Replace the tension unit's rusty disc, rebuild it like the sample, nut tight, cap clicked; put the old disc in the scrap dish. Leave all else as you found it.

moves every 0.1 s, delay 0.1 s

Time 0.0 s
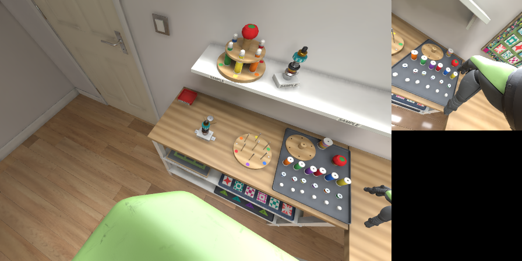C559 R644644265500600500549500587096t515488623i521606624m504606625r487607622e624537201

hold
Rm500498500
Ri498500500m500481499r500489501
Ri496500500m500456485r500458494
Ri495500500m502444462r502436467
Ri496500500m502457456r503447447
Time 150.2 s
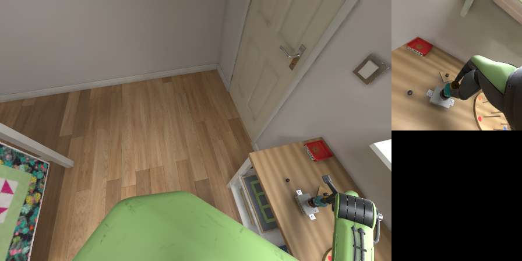C559 R625660272498600509598500518012t515528624i515565625m507545562r490543556e577622193

R500509500500497500500
R500506500
R500503500
hold
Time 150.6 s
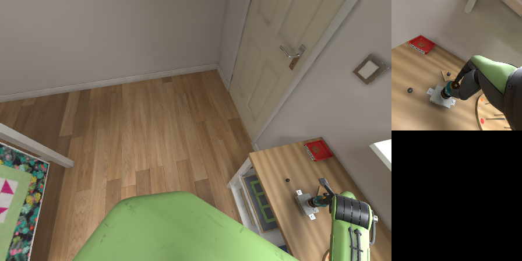C559 R625663272498600508598500521012t515528624i515565625m507545562r490543556e575623193

hold
Rt501506499i501494499
Rt500499500i500499500
Rt500498500i500501500
Rt500497500i500503500
Rt500497500i500504500
Rt500497500
Ri500503500m500499504r500499503
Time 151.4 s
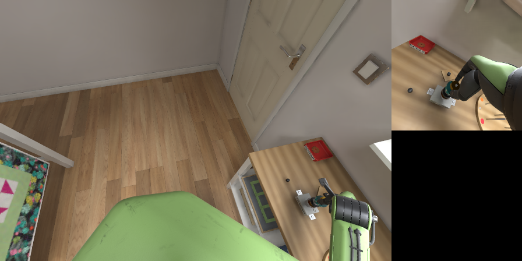C559 R625663272498600508598500521017t515525624i515568625m507545562r490543556e575623192

Rm500499506r500499505
Rr500499506
Rm500500506r500499506
R501500501498497499500t500494500i500505500m500500506r500499505
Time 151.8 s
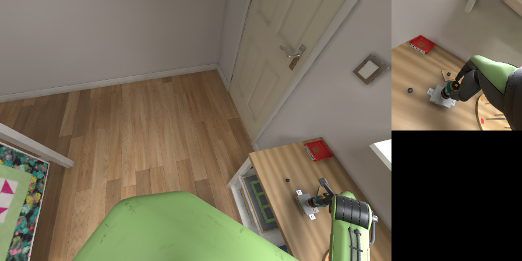C559 R625663272498600508598500521019t515523624i515571626m507544567r490542560e575623192

R504500503493492498500m500500502r500499504
R507500504492492498500m500500502
R509499503496497499500i500502500m500500502
R507500505
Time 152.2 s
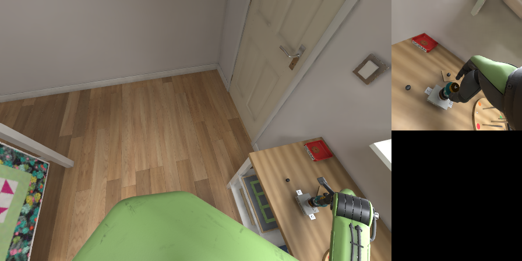C559 R627663272500600501596500529027t515518624i515575626m507544572r490540566e576623195

R505500510500498500500
R505500512t501505500
R510500511t501507500
R514500507501502500500t501510500
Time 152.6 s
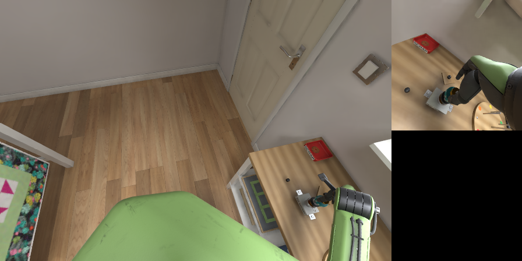C559 R629663276500600500595501531034t514511625i515576626m507544574r490540566e577624200

R517500501501505500500t500512499
R515500492500507500500t497513499
R511500484500508500500t495510499
R503501481500507500500t493505499
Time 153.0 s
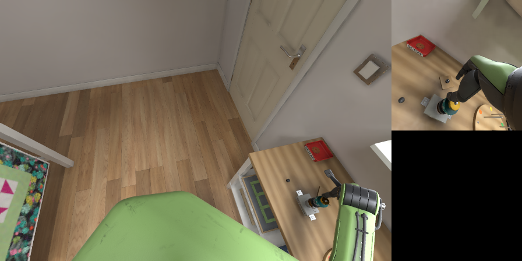C559 R635663276500600500597500524025t520519624i515576626m507544574r490540566e580623202

R495501483t493500499
R489501488499500500500t494496500
R486501494499497500500t495492501
R485501501500494500500t498488502
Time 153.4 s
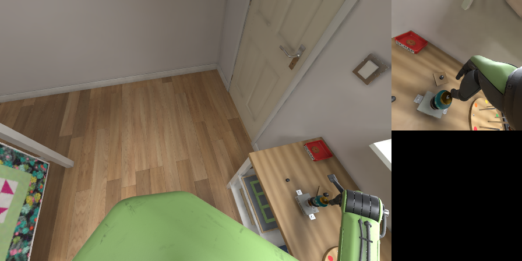C559 R634663270500600500598500519015t514529622i515576626m507544574r490540566e580622197

R486500508500492500500t501486502
R490500513500493500500t504486502
R496499517501494500500t508490501
R502500516t510496501
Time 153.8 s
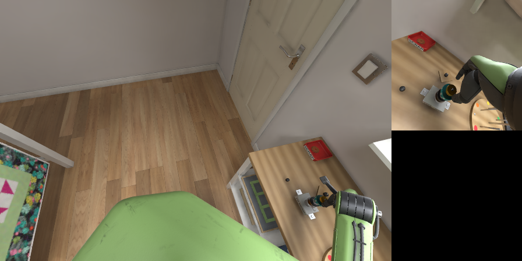C559 R629664273500600499596500529029t507516624i515576626m507544574r490540566e577623197

R509500512t510502501
R513500506500502500500t506506500
R515500500500505500500t502508500
R514500492500507500500t500511499
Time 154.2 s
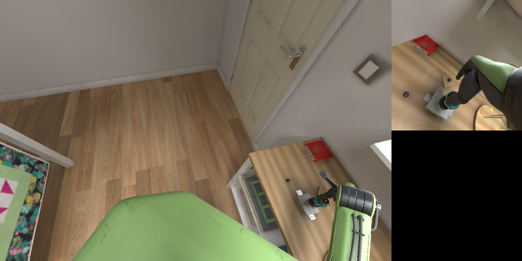C559 R632664277500600500595500530038t519507625i515576626m507544574r490540566e578624202

R511500486500508500500t496512499
R504501482500507500500t492510499
R496501482500504500500t490505500
R489501486499500500500t488499500
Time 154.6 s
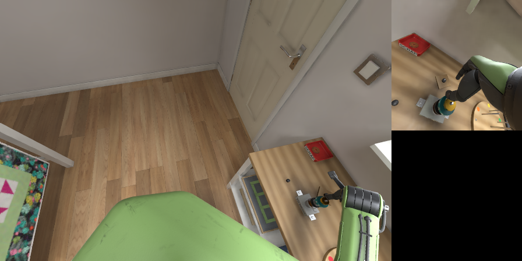C559 R636663273500600501598500519023t524522623i515576626m507544574r490540566e581622200

R485502492499496500500t489493501
R484502500500494500500t491488502
R485502507500493500500t496484503
R489501512500492500500t502484502
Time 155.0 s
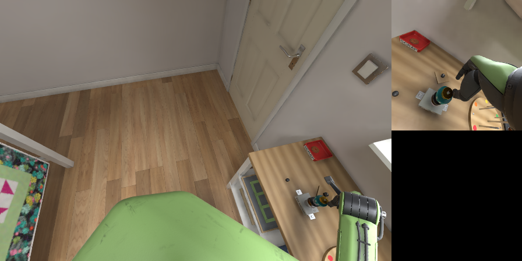C559 R631664271500600500597500523016t509529622i515576626m507544574r490540566e579622196

R495500516500493500500t507488502
R502499516t510494501
R508499513t511500501
R513500506501503500500t510506500
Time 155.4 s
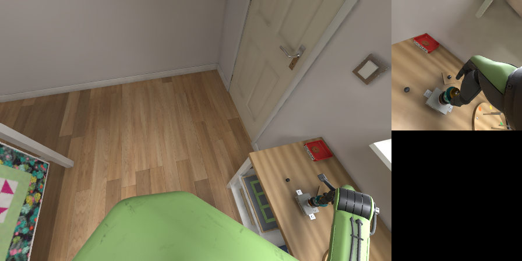C559 R630664276500600499595500532038t508507624i515576626m507544574r490540566e577624200

R516500500501506500500t507510500
R515500493500507500500t502513500
R511500486500508500500t497514500
R504501482500507500500t493512499
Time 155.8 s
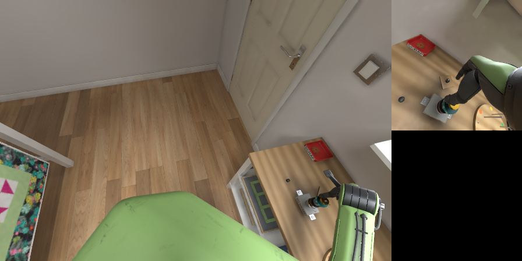C559 R635664276500600500597500525035t524510625i515576626m507544574r490540566e580623202

R496502482t491507499
R489502486499499500500t488501500
R485501492499496500500t489494501
R484501499499494500500t490488502
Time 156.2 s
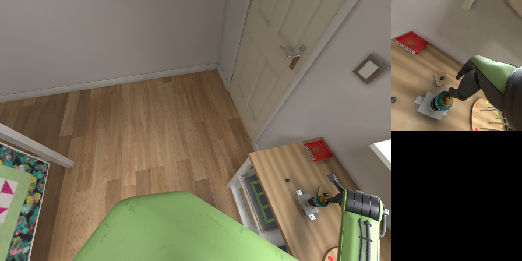C559 R634664271500600501598500519014t520531622i515576626m507544574r490540566e580622197

R484502506500493500500t495483502
R488501509500494500500t500481502
R494500507t507483502
R498499504501499500500t509490501
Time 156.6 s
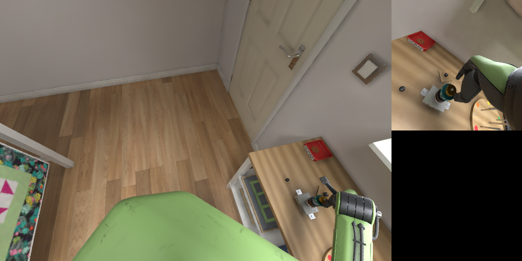C559 R629664272500600500596500528026t505519623i515576626m507544574r490540566e577623197

Rt509496501
R500501499500500500500t505503501
R500500502500499500500t502507500
R500500509500498500500
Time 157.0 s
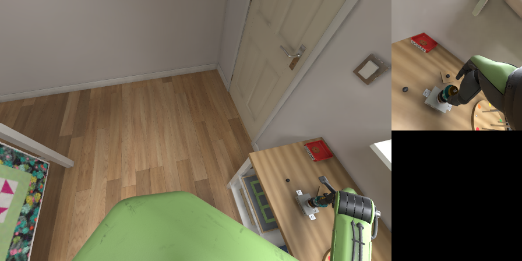C559 R629664273500600500596500529035t515510625i515576626m507544574r490540566e577623196

R504500513500498500500t500507500
R509499512500500500500t501508500
R514499506500502500500t501510500
R517500500500505500500t500513499
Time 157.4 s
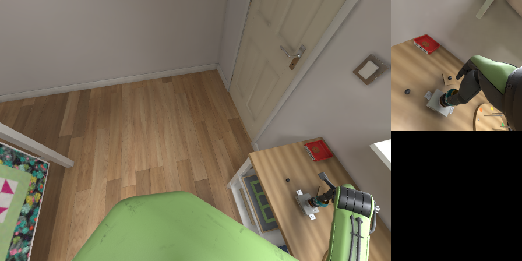C559 R630664277500600500595500531035t516510625i515576626m507544574r490540566e578624201

R516501492500507500500t497513499
R511500485500508500500t494510498
R503500481500507500500t493505499
R495500483t493500499
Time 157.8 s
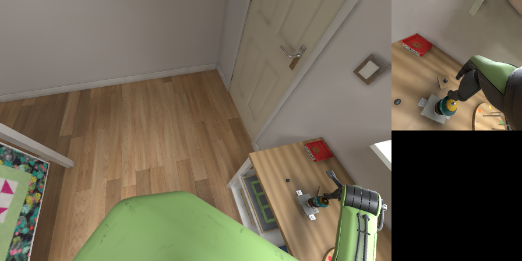C559 R636664274500600500598500521021t519524624i515576626m507544574r490540566e580622201

R490500489t495496500
R487500496499497500500t497493501
R486501502499494500500t499490502
R487500508500492500500t501488502
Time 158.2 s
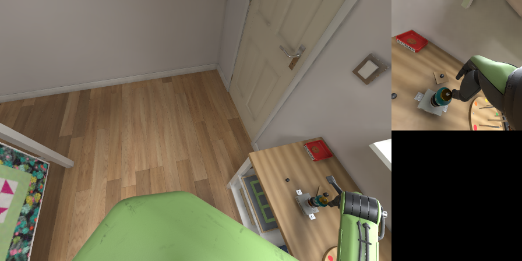C559 R633664270500600500598500520017t511528622i515576626m507544574r490540566e579622196

R490500513501492500500t505487502
R496499517501494500500t508490501
R502499517500497500500t510496501
R508499514t510501501
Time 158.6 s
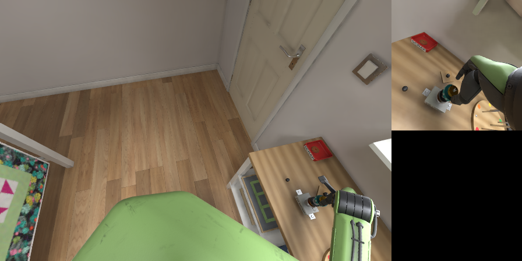C559 R629664274500600500595500530033t509512624i515576626m507544574r490540566e577624198

R502500508500498500500t508506501
R487500501501495500500t505509500
R485499487501499500500t500507500
R497499471500509500500t497504500
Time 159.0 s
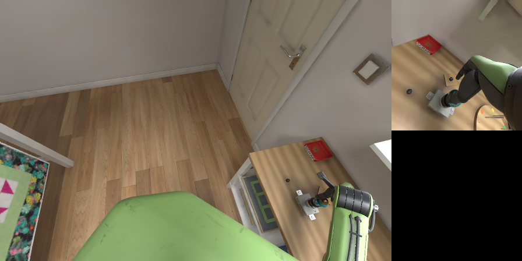C559 R627664277500600500594500535032t519513625i515576626m507544574r490540566e575625200

R512500472500514500500t496502500
R524501488500513500500
R519500502
R502499507499499500500
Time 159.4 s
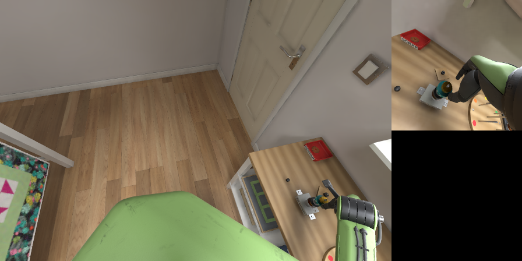C559 R632664268500600501598500519028t516517625i515576626m507544574r490540566e579621194

R490499509500493500500
R487499511501491500500
R491499514501492500500t505502500
R498499517500494500500t507502500
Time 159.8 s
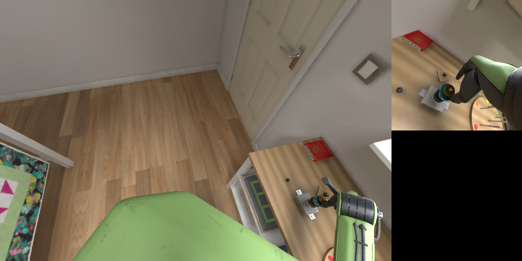C559 R630664271500600500597500526029t510516625i515576626m507544574r490540566e578623196

R503499517500496500500
R508499514t508508499
R502500507500498500500t505510499
R487500500500495500500t502511499
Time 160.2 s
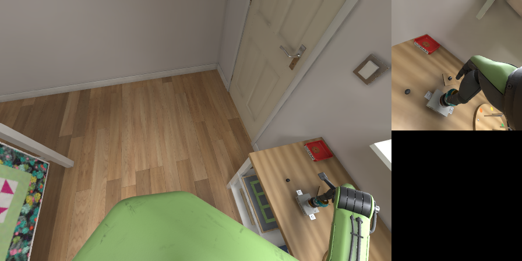C559 R630664277500600500595500532034t517511625i515576626m507544574r490540566e578624201

R484500487500499500500t499508499
R497499472501509500500t497501500
R512500473500514500500t496497501
R523501488500513500500t496496501
